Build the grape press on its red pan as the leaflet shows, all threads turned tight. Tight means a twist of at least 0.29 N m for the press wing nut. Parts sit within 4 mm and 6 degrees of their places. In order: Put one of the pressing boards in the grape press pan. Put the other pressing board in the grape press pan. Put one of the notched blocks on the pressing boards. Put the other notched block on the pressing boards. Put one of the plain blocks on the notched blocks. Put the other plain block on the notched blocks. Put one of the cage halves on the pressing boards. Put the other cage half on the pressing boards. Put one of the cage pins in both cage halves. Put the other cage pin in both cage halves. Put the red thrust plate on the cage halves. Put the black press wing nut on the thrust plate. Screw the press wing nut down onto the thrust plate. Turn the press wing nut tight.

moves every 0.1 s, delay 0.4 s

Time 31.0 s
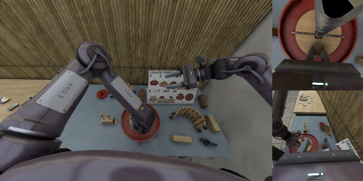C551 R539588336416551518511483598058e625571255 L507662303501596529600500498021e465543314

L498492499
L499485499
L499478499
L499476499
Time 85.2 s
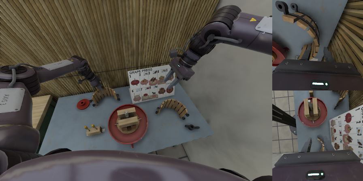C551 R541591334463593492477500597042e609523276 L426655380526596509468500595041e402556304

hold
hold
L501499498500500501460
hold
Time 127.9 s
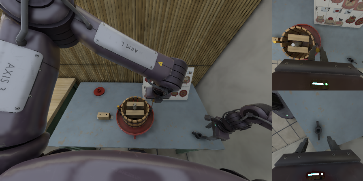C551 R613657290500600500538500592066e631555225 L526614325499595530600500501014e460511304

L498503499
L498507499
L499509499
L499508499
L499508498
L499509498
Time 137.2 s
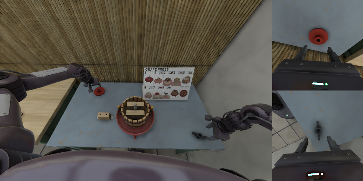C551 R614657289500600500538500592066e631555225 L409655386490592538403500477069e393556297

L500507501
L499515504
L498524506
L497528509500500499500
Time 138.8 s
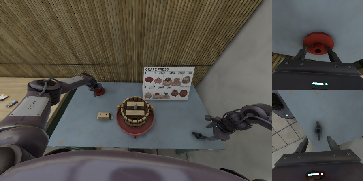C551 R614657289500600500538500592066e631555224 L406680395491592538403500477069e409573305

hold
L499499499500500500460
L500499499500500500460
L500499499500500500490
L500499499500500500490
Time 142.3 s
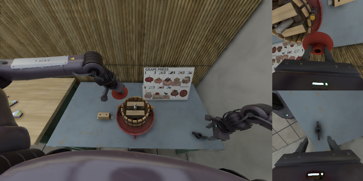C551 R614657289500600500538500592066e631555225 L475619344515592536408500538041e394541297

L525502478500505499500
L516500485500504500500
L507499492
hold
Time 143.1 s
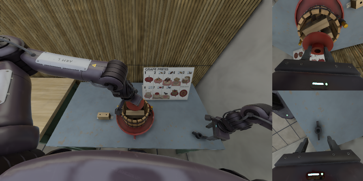C551 R614657289500600500538500592066e631555225 L499618325521592532416500555041e413536309

hold
hold
L499497498
hold
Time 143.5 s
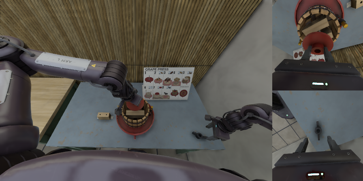C551 R614657289500600500538500592066e631555225 L499618325522592533416500555041e413537309

hold
L499497499
hold
L499499499
L498503498500500500500
L497506498
L498506498
L498505499500500500500
L499504499
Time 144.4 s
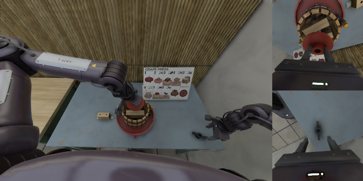C551 R614657289500600500538500592066e631555225 L499619325522592533416500555041e413537309

L499505498
L499508498
L499511499
L498515499
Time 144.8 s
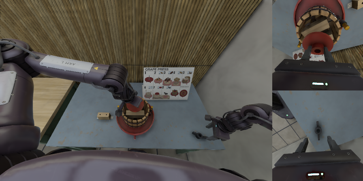C551 R614657289500600500538500592066e631555225 L498622325521592532417500555041e413539309

L498516498
L499513498
L499509499
L499507498
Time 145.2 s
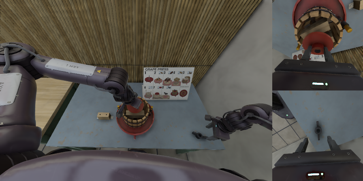C551 R614657289500600500538500592066e631555225 L499627325521592532417500555041e414542310

L498504498
hold
hold
hold
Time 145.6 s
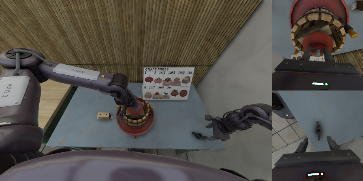C551 R614657289500600500538500592066e631555225 L499634325521592532416500555041e414546311

hold
L500500499500500500521
hold
hold
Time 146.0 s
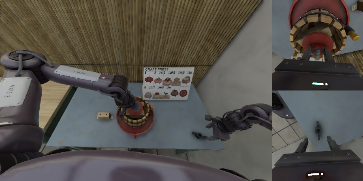C551 R614657289500600500538500592066e631555225 L498636325521592532417500555041e414547311

hold
hold
hold
L498495499
L498488499
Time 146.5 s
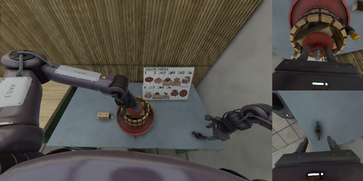C551 R614657290500600500538500592066e631555225 L499636325521592532417500555062e414547312

L499482499
L499477499e500484498
L499476499
L498481499
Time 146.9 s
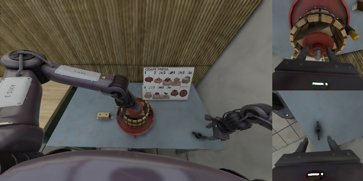C551 R614657290500600500538500592066e631555225 L499635325521592532417500555062e414547311

L498489499
L499495499
hold
hold
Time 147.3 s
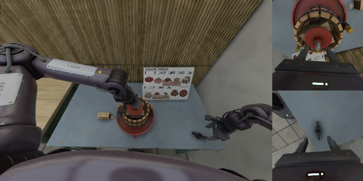C551 R614657290500600500538500592066e631555225 L499626325521592532417500555062e414541310

hold
R499507500 L490494499500497500500
R498516501 L479489499500493500500
R498524501500500499500 L467488500500489500500
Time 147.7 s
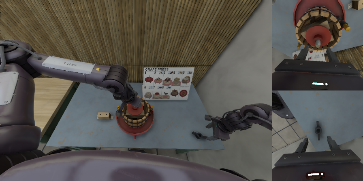C551 R614657290500600500538500592066e631555225 L499623325521592532417500555062e413539310

R498530501 L456490502499486500500
R498531501 L449495504499483500500e468494476
R498529500e499507521 L446502505499481500500e468493473
R500525500 L446506505499481501500e469501473
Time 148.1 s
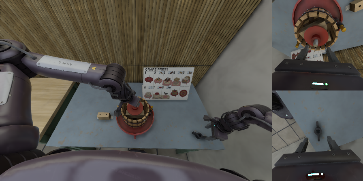C551 R614661290500600500538500592066e631555228 L494621325519592533414500551062e410538308

R500521499 L446509505499481501500e469511472
R500516500e498507511 L445512506499481501500e470514470
R499512499500500500460e498508508 L445513505499482500500e474514468
R499506499500500500460 L446513504499482500500
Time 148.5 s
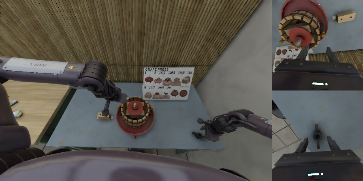C551 R613674291500600500538500592066e631556237 L474619327511593536404501528062e395536297

R499501499500500500460 L447513502500481500500
L451512500500483501500
R500499499500500500460 L456510498499485501500
R500499500500500500460 L467507497499488500500
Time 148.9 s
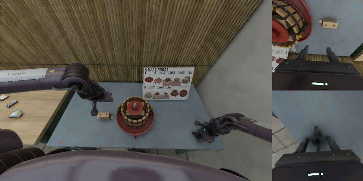C551 R614683291500600500539500592066e631559241 L450624330500594535400500500062e382542283

R500499500500500500462 L478505496500492500500
L489502497
hold
L500499500500500500500
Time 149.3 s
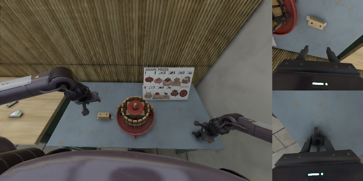C551 R614683291500600500539500592038e631559242 L429630330491594533403500474062e375548269

hold
R499498499
R499490499
R496481500
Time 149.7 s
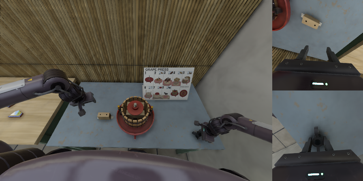C551 R614683291500600500539500592038e631559242 L423631330489594532406500467062e373550265

R488474502
R478469504500499499500
R468467508500498500500
R461468510500498500500 L499500499
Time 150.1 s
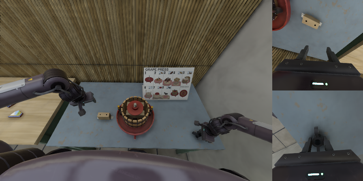C551 R613682291500600500539500592038e631559241 L423631330489594532406500467062e373550265

R458470511500497500500
R457471513500496500500
R458472513500495500500
R457472513500494500500e491494537
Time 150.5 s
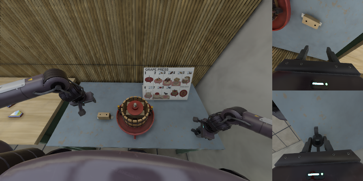C551 R603668294500600500537500593038e631556240 L423631330489594532406500467062e373550265

R457473513500493500500
R458472514500493500500
R458473515500493500500e482488542 Le501499501
R457473515500492501500e477476543
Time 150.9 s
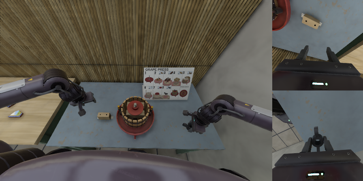C551 R584655299500600500531500595038e629555252 L423631330489594532406500467062e373550265

R458473515500491500500e473471542
R459472516500490500500e469467538
R458473516500489500500e464465535
R458474515500489500500e463470530
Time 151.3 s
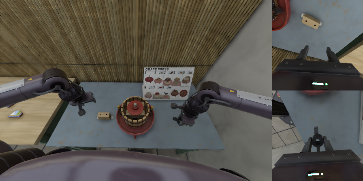C551 R568645305501600500522500598038e624552265 L423631329489594532406500467062e373550264

R457476515500489501500e463478526
R456478515500488501500e460476523
R455481514500488500500e457479522
R454484512500489500500e457488520
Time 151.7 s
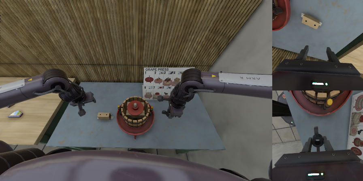C551 R549633312501600500506500600038e610537282 L423631329489594532406500467062e373550264

R451489511500490501500e456494518
R451493509501491501500
R455497506501493500500
R461500504500495500500
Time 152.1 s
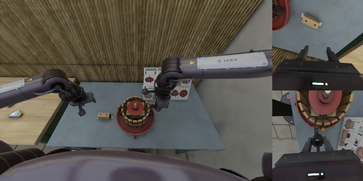C551 R527624320501600499487501599038e588526295 L423632329489594532406500467062e373550264

R471501502500497501500
R482501500501498501500
R492500500
hold
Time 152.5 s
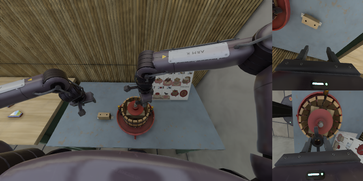C551 R509622323501600500475500597038e574526299 L423631329489594532406500467062e374550264

hold
hold
hold
hold
